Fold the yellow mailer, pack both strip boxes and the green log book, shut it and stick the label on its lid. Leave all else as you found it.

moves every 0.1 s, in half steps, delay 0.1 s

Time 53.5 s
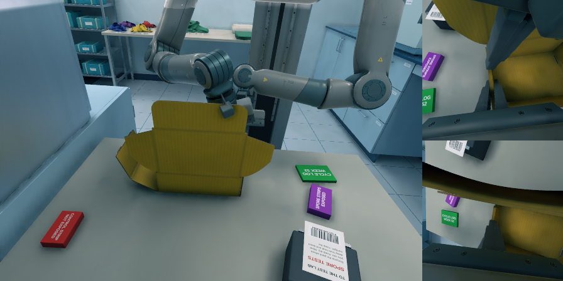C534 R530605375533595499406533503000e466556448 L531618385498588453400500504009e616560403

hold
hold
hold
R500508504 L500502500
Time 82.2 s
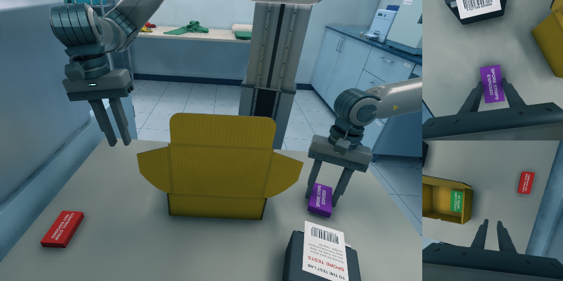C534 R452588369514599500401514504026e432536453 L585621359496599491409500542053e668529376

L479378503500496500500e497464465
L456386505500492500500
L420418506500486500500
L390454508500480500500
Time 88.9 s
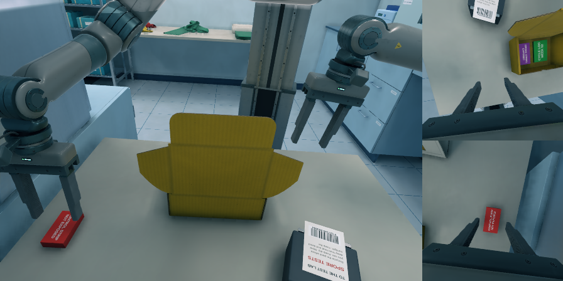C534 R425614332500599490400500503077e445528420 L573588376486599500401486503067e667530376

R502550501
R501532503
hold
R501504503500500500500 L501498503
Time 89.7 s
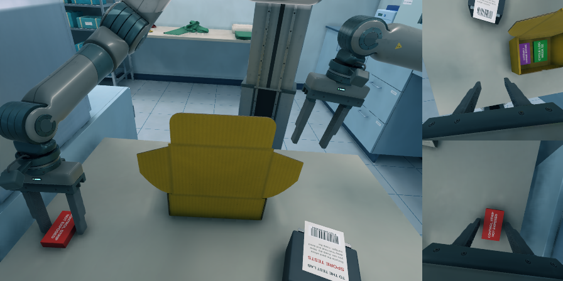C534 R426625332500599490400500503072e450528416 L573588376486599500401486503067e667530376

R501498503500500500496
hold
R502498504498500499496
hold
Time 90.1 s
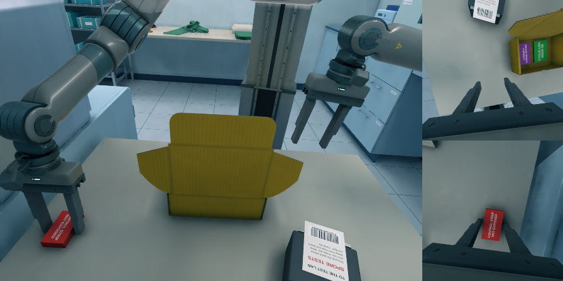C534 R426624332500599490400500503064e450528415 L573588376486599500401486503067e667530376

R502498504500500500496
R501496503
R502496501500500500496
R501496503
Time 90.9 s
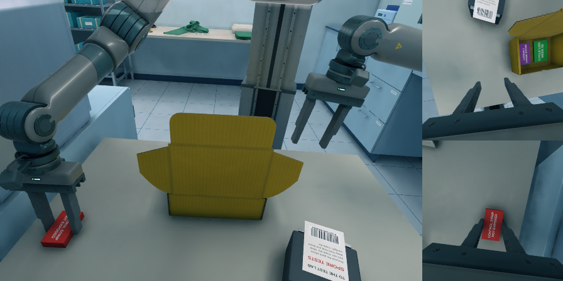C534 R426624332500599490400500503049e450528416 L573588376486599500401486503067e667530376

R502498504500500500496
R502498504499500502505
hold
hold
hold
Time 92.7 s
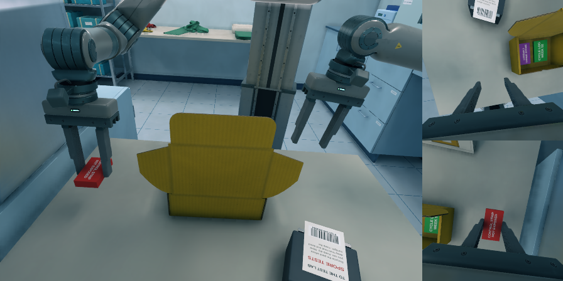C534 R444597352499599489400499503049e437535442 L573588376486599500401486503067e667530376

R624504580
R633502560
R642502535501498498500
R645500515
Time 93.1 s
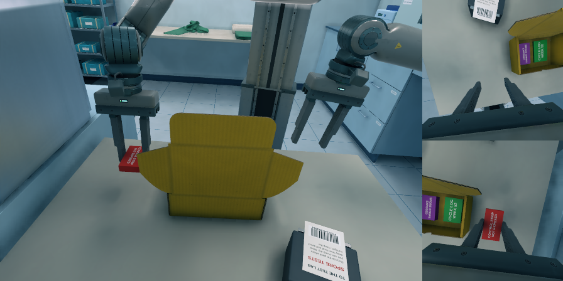C534 R464597365499599489400499503049e440542453 L573588376486599500401486503067e667530376

R645500496
R646500485
R643506478
R634520477
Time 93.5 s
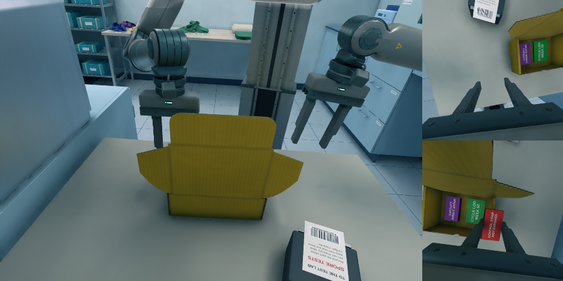C534 R488597364500599489400500502049e451548448 L573588376486599500401486503067e667530376

R597558482
R557594489
R521610497
R505604503
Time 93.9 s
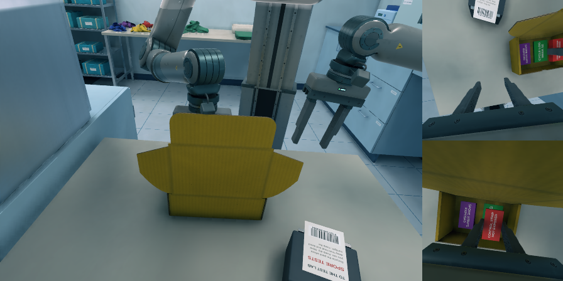C534 R503607361499600490400500502049e464553443 L573588376486599500401486503067e667530376

R498578503
R498552503498500499514
R499526502
hold
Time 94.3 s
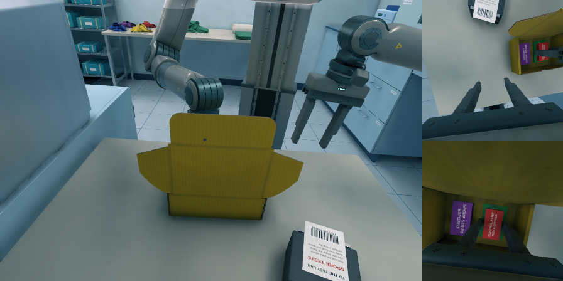C534 R503620361500599490400500502063e467555445 L573588376486599500401486503067e667530376

hold
hold
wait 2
R499460502
R499420502
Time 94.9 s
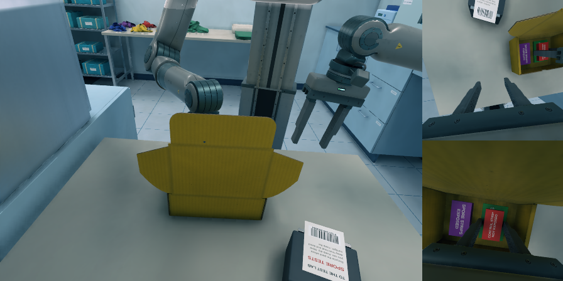C534 R504621361500599490400500502063e467555446 L573588376486599500401486503067e667530376

R499386502
R495382504 L498494499500500500491
R478390508 L492478487501500498500
R454404508504500498500 L482454469500500496484
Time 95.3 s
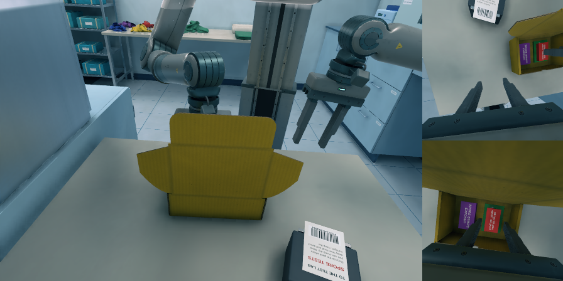C534 R503604361500599489400500502063e465554444 L573588376486599500401486503058e667530376

R424432515506500494500e436470499 L470426447500500493500
R398456517507500493500 L459406431498500492486
R382474521507500490500 L455392423499500490500e424438411
R378480523507500490500 L453388422499500490485e424404396
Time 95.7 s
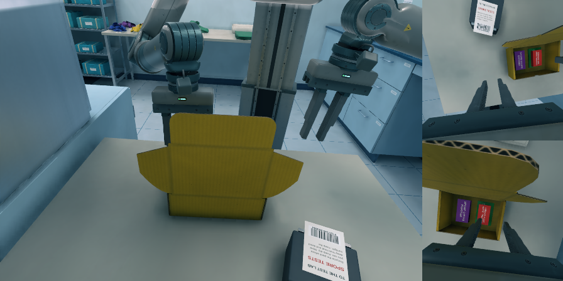C534 R491593363503600492400503502063e456549443 L569576367490599500401490503030e660527369

R378480523507500490500 L454386420499500490500e433374390
R380480523507498490500 L454388420499500490485e433362397
R379480522507498490500e415444524 L448390421499500490500e428358408
R383480522507500490500e418440523 L438398427499500490500e415374426
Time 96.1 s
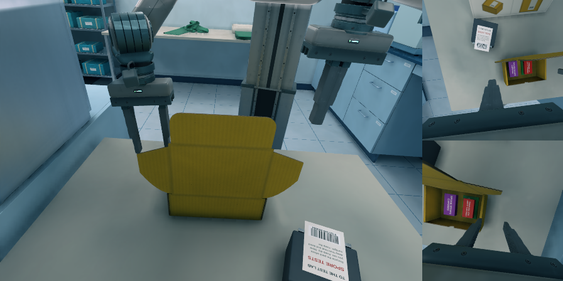C534 R471590366509600496400509502063e443544449 L561558353496600500400496503000e649509352

R397482519505500492500 L414420442e398392441
R421486515504500493500 L389448462500500496500e380426458
R453492510 L371478483e366462475
R478494505 L362500496e356490490
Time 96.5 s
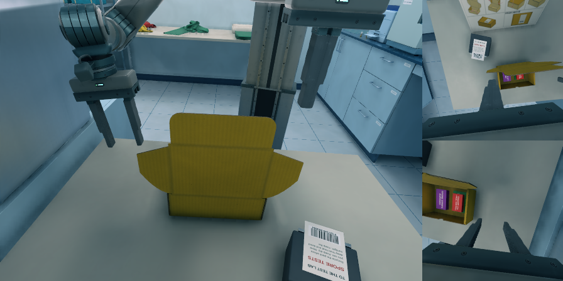C534 R453588369514599499401514502063e431534453 L544546343500600501400500503000e628489339

L356510505e356502502
L360514507
L380512508
L407510507
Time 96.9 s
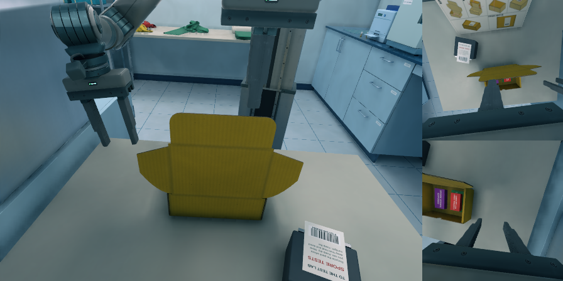C534 R452588369514599499401514502063e430534453 L523547343501600501400501503000e610489339

L445506505
hold
hold
hold
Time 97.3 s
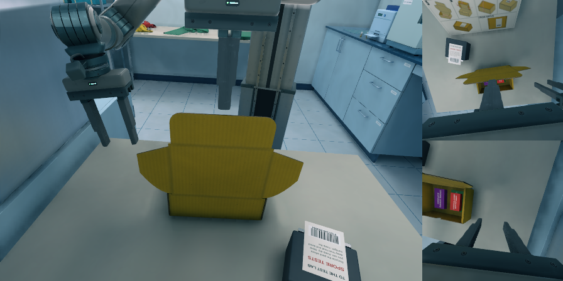C534 R452588369514599499401514502063e430534453 L513549343500600500400500503000e598489341

hold
hold
R501498503
hold
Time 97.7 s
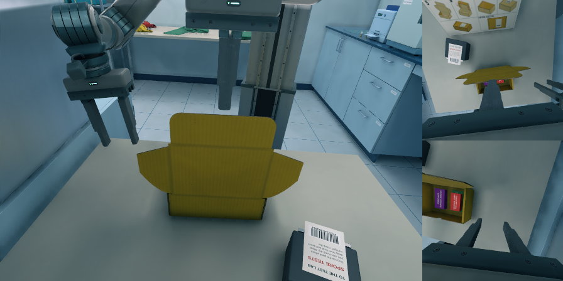C534 R452588369514599499401514502063e430534453 L513549343500600500400500503000e598489341

L505498503
L505498503
hold
hold
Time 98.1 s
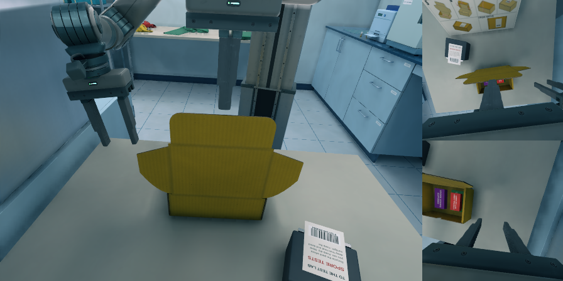C534 R452588369514599499401514502063e430534453 L513549343500600500400500503000e598489341

hold
L504516498
L504530498
L506534513
L505522532
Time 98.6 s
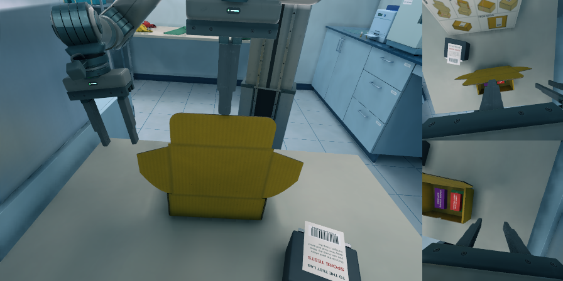C534 R452588369514599499401514502063e430534453 L513552343500600500400500503000e598491342

L506516554
L506522564
L506530568
L506540564
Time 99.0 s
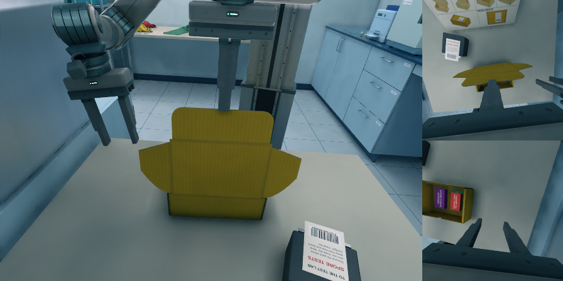C534 R452588370514599499401514502063e430534453 L513553351500600500400500503000e598493342

L506554556e496536514
L506566547e497538515
L504570534
L505568522500500500500
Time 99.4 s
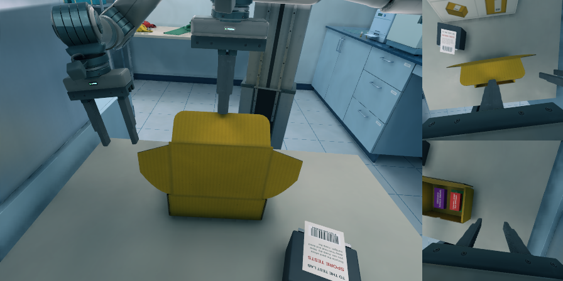C534 R452588369514599499401514502063e430534453 L514560360500600500400500503000e597498344

L505570508
L504570498
L504566486
L502550482
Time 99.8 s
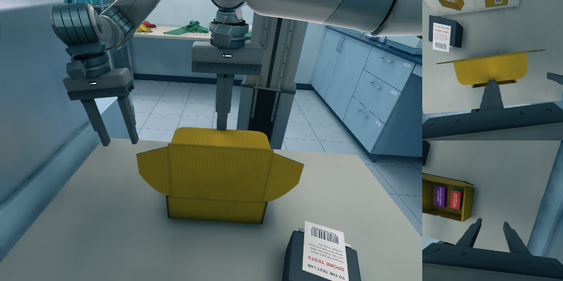C534 R452588369514599499401514502063e430534453 L514571361500600500400500503000e598504347

L503496492
L504436505
L503390514e491444477
L509378515
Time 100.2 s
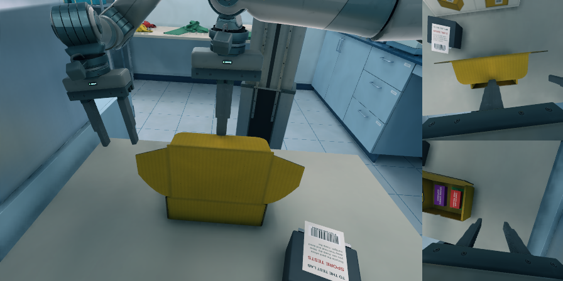C534 R452588369514599499401514502063e430534453 L514570360500600500400500503000e598505347

L544402509501498503500
L584436499501498506500
L617478488502496508500
R507496497500500500488 L630504479502496508500
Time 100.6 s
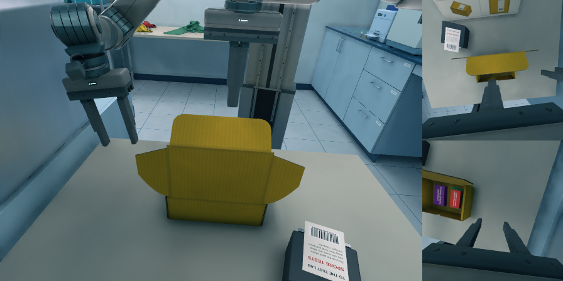C534 R452588369514599499401514502063e430534453 L521555361498600500400498502000e602497343

R512492482500502500500 L632520476502496508500
R518488464501504498469 L631526475502496508500e655508510
R528482442501506498500 L629528474502496508500
R536476426502506497480 L627530473501496510500
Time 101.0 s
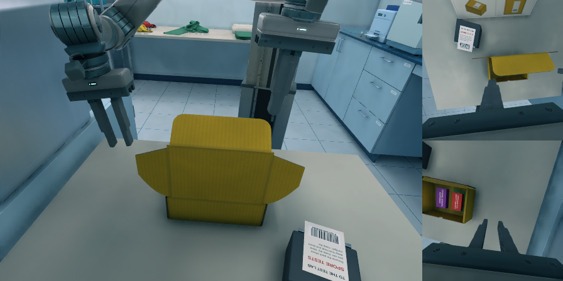C534 R454587366515599499401515503030e431534451 L543558357493600500400493500000e627499343

R542472413502508497500 L623538468501498510500
R542472413502508497490 L609554464499498509500
R539476425499508497500 L577576455500496507500
R530480443 L540594450500496507500
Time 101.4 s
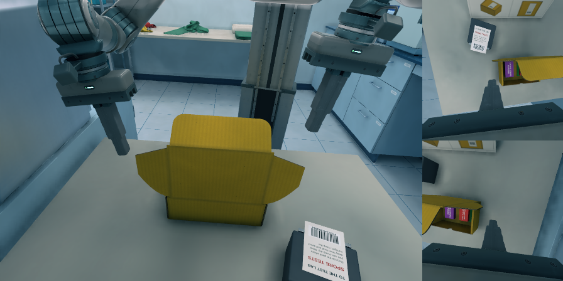C534 R461583352517599500402517508000e437533437 L562565352487599500401487498000e653500349

R516488468498504499500 L509592453500496507500
R505494484 L493576462e501526513
L491546477
L494520491
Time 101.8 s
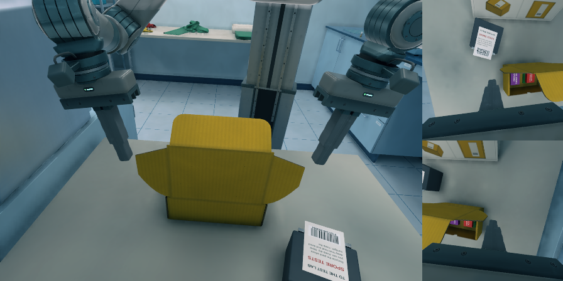C534 R464581346517598500402517510000e441532430 L564580344483599501401483496000e660505354

L498504499499500502500
hold
hold
L501498503
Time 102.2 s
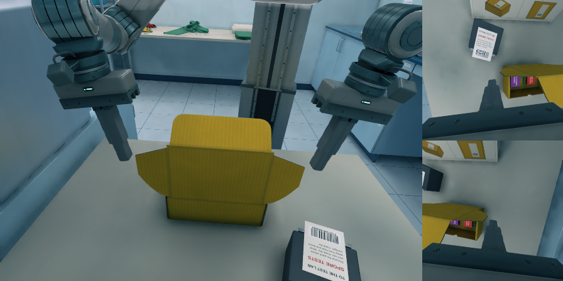C534 R464581346518598499402518510000e441532429 L564581343483598500402483496000e659506354

hold
hold
L498498503
hold
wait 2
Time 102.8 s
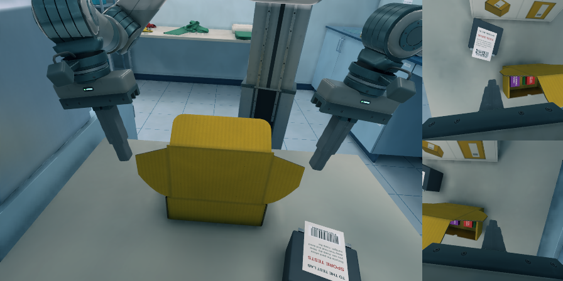C534 R464581346518598499402518510000e441532429 L564581343483598500402483496000e659506354

R510498495500502500500 L484498485500502500500
R521498490500506500500 L467498469500506500500
R529498492 L462498473
R527498503 L468498491
R520498513e501502503 L481498511
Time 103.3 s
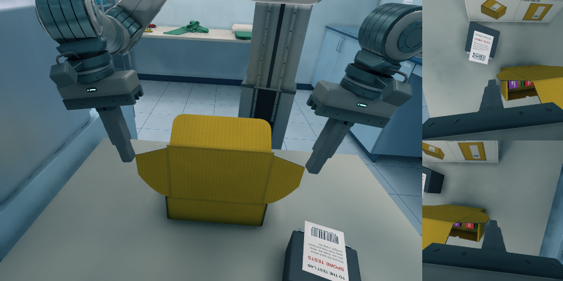C534 R466581344518598499402518512000e443532428 L560581340483598501402483498000e655506353

R515498521e490496508 L489498521
R516498530e479492515 L491498532
R520500539e479498525 L489498543
R528500549e484506532 L481500555
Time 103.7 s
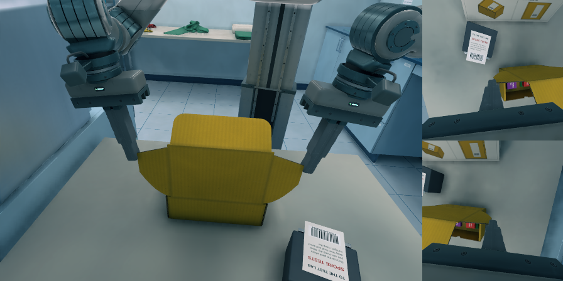C534 R468581347516599499402516513000e441532430 L558581341484599501401484498000e653507352

R538502556e482506536 L471502563
R555502555e484504528 L454502563
R568504546e496506517 L440504556
R578504531 L428504541
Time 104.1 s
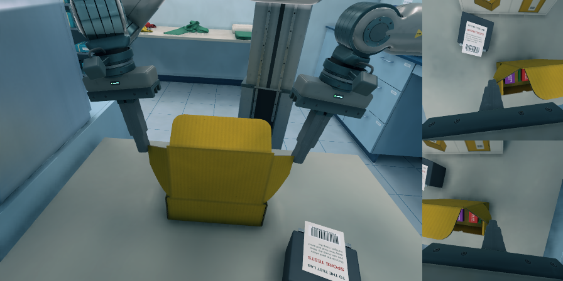C534 R472581355516599499402516513000e437533436 L554581350483599501401483498000e650509353

R582504517 L424504529
R567502507 L437502516
R539500502 L464498508
R488496500 L514496497
